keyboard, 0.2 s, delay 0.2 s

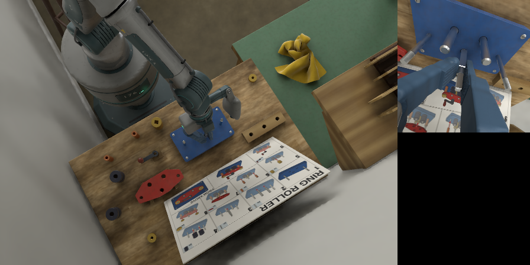R 27 964 162, 17 94 -30, 86 1 51, 10. Camera 1033, 0 98 18, 100 0 0

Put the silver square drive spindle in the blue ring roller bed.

> z10
